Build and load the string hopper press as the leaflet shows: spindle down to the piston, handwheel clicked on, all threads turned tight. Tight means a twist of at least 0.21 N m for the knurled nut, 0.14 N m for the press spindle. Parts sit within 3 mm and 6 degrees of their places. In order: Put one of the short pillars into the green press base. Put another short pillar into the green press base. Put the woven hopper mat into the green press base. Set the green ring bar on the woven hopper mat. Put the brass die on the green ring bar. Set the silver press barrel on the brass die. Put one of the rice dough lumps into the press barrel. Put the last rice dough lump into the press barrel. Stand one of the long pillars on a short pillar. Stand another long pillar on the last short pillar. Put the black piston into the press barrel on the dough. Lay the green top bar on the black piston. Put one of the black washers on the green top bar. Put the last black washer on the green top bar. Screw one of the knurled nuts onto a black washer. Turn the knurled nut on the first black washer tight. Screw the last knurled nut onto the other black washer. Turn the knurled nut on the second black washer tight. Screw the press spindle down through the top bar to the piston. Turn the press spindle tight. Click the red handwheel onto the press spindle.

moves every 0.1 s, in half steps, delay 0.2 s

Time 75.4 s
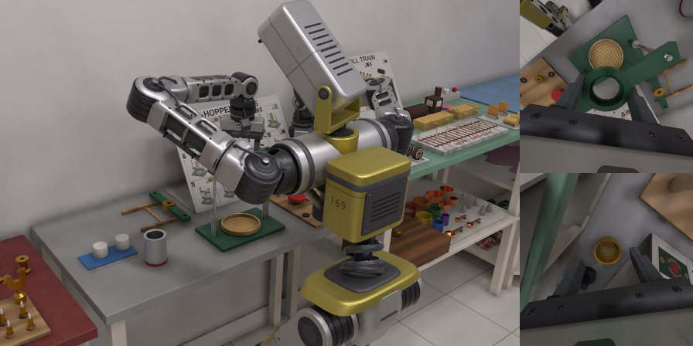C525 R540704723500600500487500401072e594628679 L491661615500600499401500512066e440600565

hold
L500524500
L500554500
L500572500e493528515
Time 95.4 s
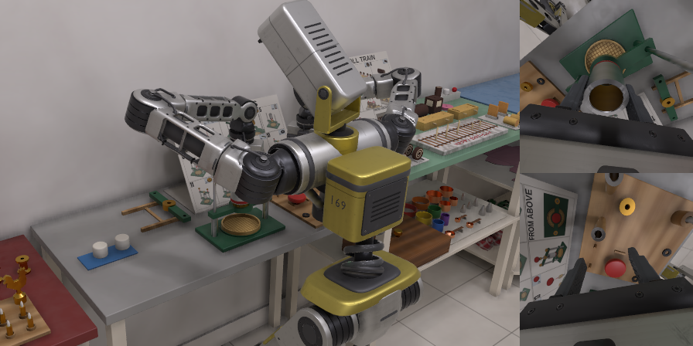C525 R539686674500600500593500463068e611618675 L491677615500600500401500512057e438608568

L500506500
hold
hold
L500502500500500500520
hold
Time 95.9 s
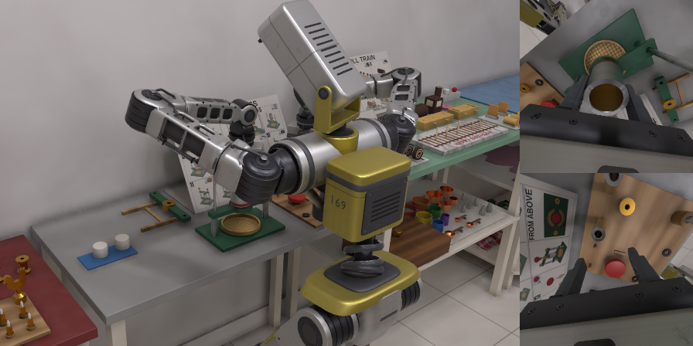C525 R540686674499600500593500463068e611618675 L491678615500600500401500512057e438608569

hold
hold
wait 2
L500472500
L497444500
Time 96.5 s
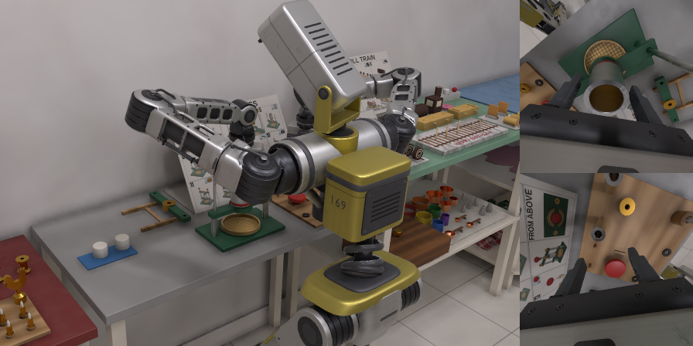C525 R540686674500600500593500463068e611618675 L491679615500600500401500512077e438608569

L487432495500492500500
L467438489500480500500
L439456480500462500500
L413478471500446500500e475498417
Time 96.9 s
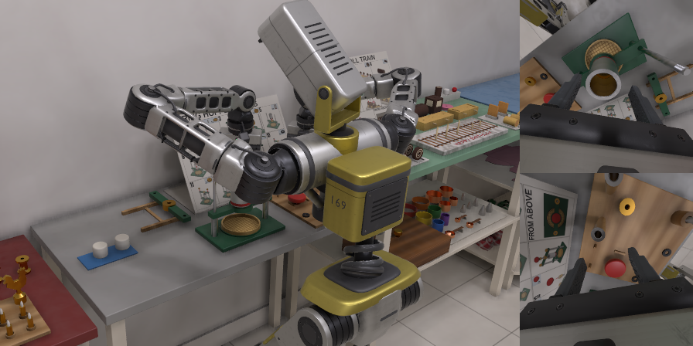C525 R540686674499600500593500463068e611618675 L489667615500600500400500508077e438605566

L402502467500440500500e474510413
L404518465500438500500e476522419
L406536469498438501500e480530431
Re497492500 L410550471498438501500e483536438
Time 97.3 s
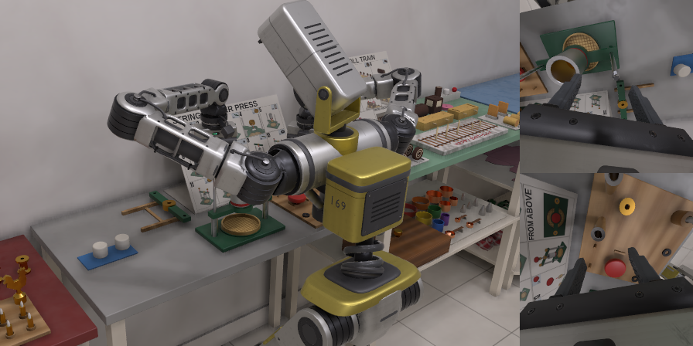C525 R540686674499600500593500463068e611619675 L468665608500600501407501463077e432606545

L412556470500438500500e487538440
L412556470500438500500
L412556470498438501500
L413558471498438501500
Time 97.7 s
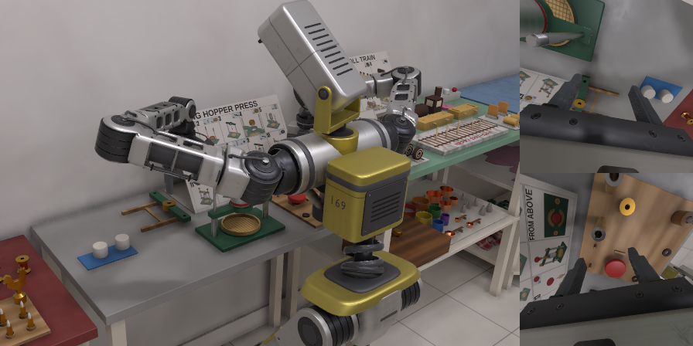C525 R539686674499600500593501463068e611618674 L449676601501600500434501425077e429614532

L412558470501438502500
L412556470501440502500
L413554471500440500500e501520477
L417552473498442501500e501512487
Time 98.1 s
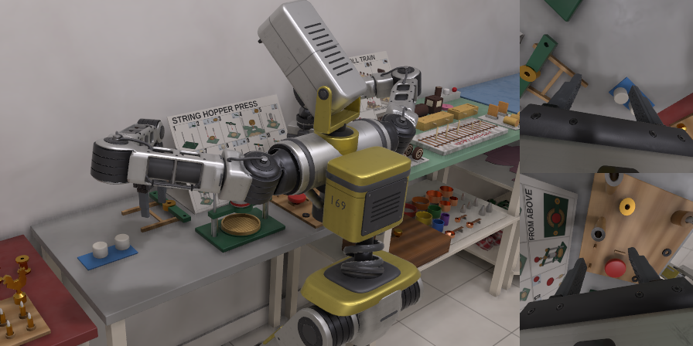C525 R540686674499600500593501463068e611618674 L432687595500600500470500405077e428620525

L432542477500452503500
L450532482501466502500
L473516490501482502500
hold
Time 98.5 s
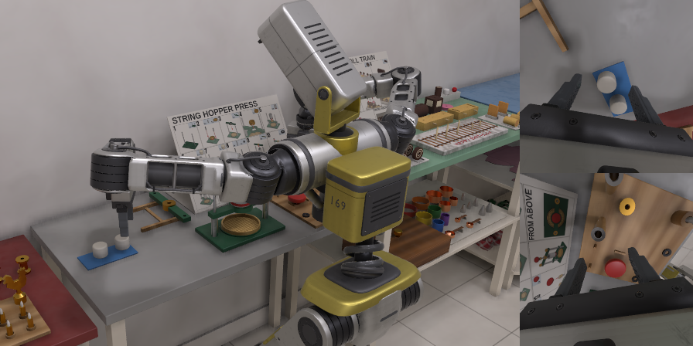C525 R540686674499600500593500463068e611618674 L416698590500600500509500400077e429624521

hold
L501500502
hold
hold
L500524500499500498485
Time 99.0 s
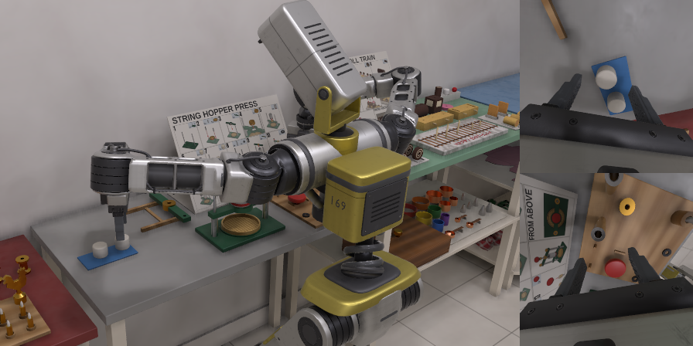C525 R540686674499600500593500463068e611618674 L414699589500600500514500401077e429625521

L498546501
L497548500
L499534498
L502518499
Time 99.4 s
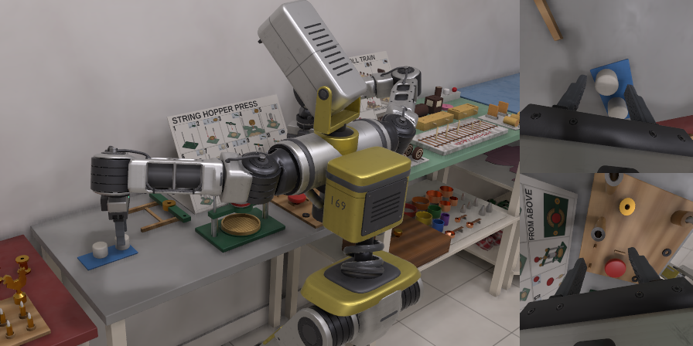C525 R539686674500600500593500463068e611618674 L413706589500600499514499401062e428627523

hold
hold
hold
L500500500500500500471
hold
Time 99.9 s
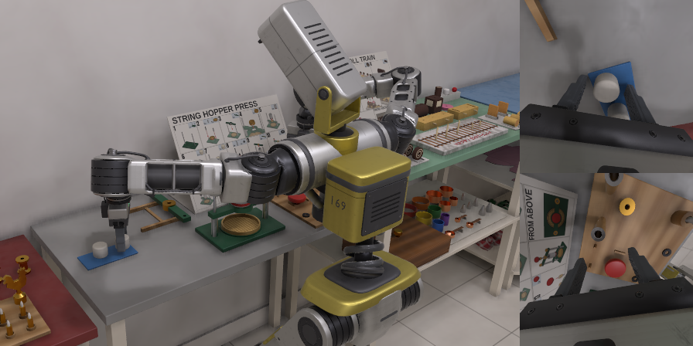C525 R540686674500600500593500463068e611618674 L414709589500600500514499401062e428628523

hold
hold
hold
hold
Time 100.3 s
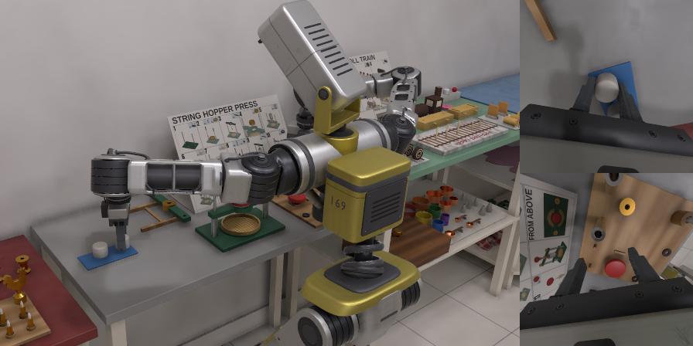C525 R540686674500600500593500463068e611618674 L414709589500600500514499401035e428628523

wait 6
L500474500
L501450502500502500500
L511442509501506502500
L527446517500512500500e502476503
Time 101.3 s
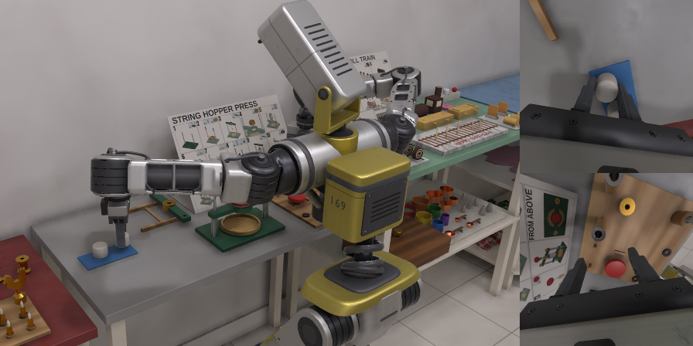C525 R539686674500600500593500463068e611618674 L413705589500600500514500401034e428627523

L549448531500520500500
L569450542500528500500
L577452546500530500500
L577452549499530498500
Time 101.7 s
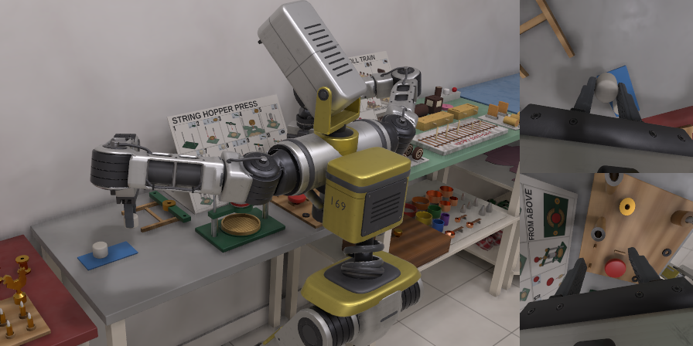C525 R540686674500600500593500463068e611618674 L421693594500600500502500400034e428623523

L577452549499532498500
L577452549500532500500e504466554
L577452546500532500500e508462556
L577452546502530499500e512466558
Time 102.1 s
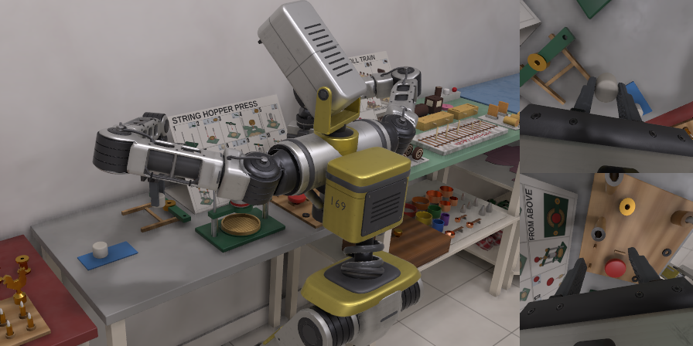C525 R539686674500600500593500463068e611618674 L440682606500600500476500403034e428616535

L577452549502530499500e514470561
L575452547499532498500e518470563
L576454541499532498500e523470563
L577458536500532500500e524472557
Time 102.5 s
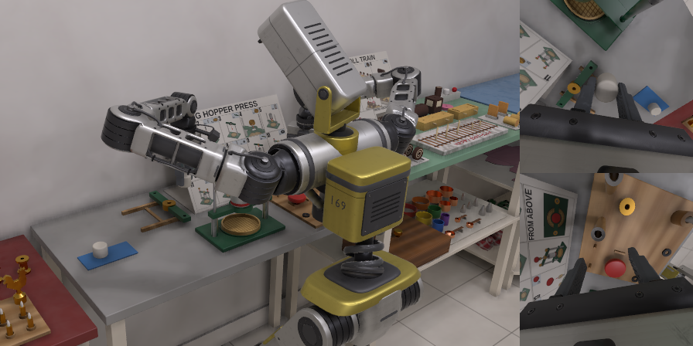C525 R539686674500600500593500463068e611618675 L455672615500600500456500410034e431610545

L580466522502530499500e523476545
L579476507502530499500
L579486490500530500500
L575494478500530500500
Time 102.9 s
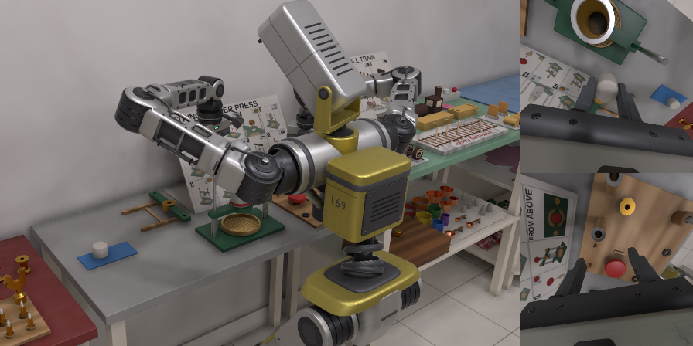C525 R540686674500600500593500463068e611618675 L472664621500600500436500423034e436604558

L562500473500524500500
L544502476499516498500
L524502485499508498500
hold
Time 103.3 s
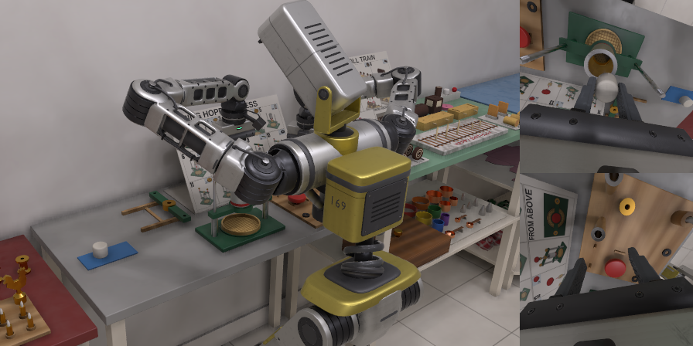C525 R540686674500600500593500463068e611618674 L487663616499600500422499437034e439601563

hold
hold
L511500502
L520504503
L516514501
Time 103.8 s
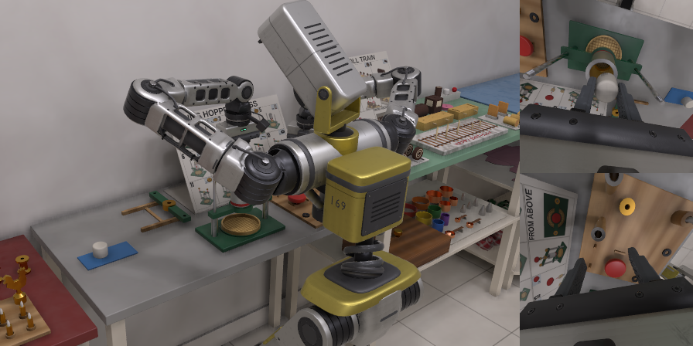C525 R539686674500600500593500463068e611618674 L489663615500600500421500439034e440601564

L504522499
L500526500e497504502
L500524500
L502514499
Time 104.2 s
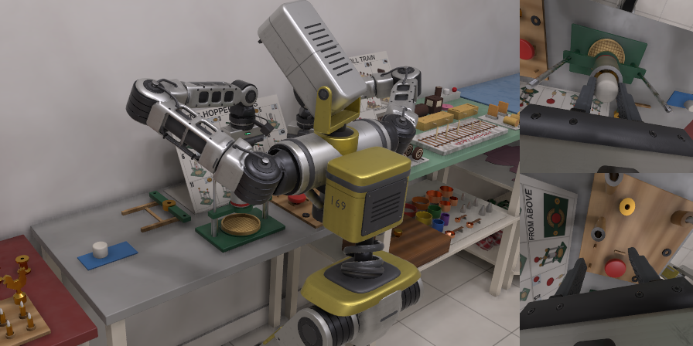C525 R539686674500600500593500463068e611618674 L491667615500600499421500439034e440602566

L500506500
hold
L500500500
L500500500500500500517
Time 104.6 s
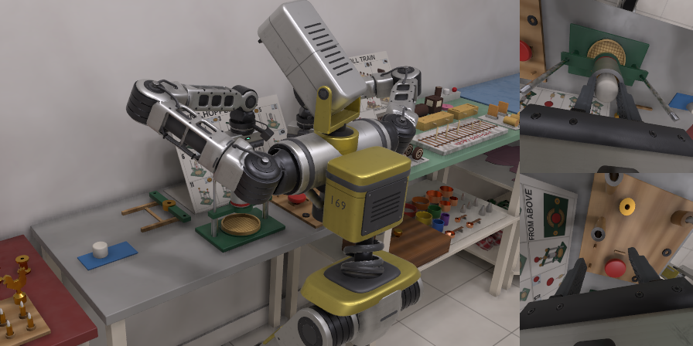C525 R540686674500600500593500463068e611618675 L491669615500600499421500439034e440602567

hold
hold
hold
hold
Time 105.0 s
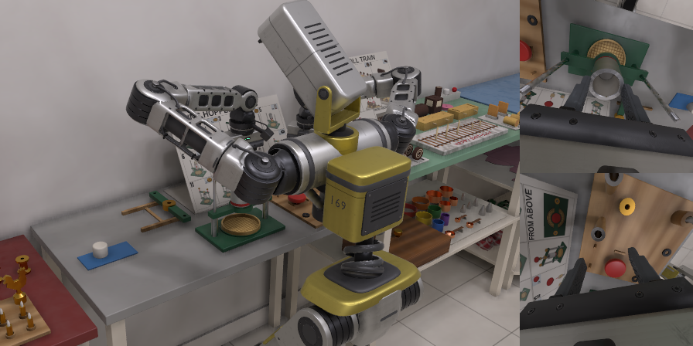C525 R540686674500600500593500463068e611618675 L491669615500600500421500439051e440602567

hold
L500474500
L497450502
L478460511502492499500
L457488519500482500500
L434516525500472500500
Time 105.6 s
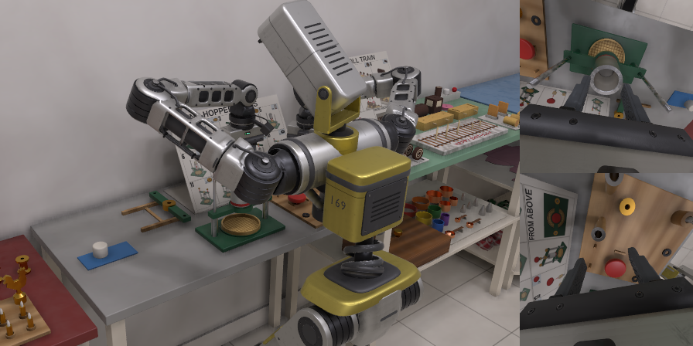C525 R540686674500600500593500463068e611618674 L491664616500600500421500439051e440600565

L421534527500468500500e482520481
L414540514500466500500
L416540496501466502500
L418538475501466502500
